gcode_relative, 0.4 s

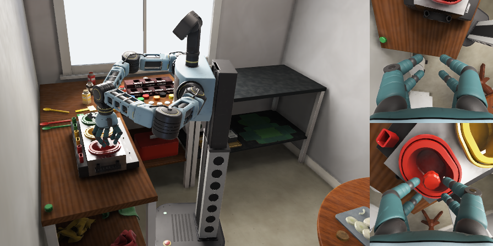R 448 86 159, -2 1 -100, -38 -92 0, 41, tips 19 -29 131, 19 29 131, -19 28 131, -19 -28 131. L 418 281 278, -1 0 -100, -90 -43 1, 31, tips 18 23 131, 19 -24 131, -19 -23 131, -19 23 131. Base. Camera 258 1417 1013, -12 -86 -49, -99 10 6

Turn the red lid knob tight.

T1 G91 G1 X4.2 Y-15.5 Z0.2 A0.0 B0.0 C50.3 S41.1
T2 G91 G1 X0.0 Y0.0 Z0.0 A0.0 B0.0 C0.0 S31.0
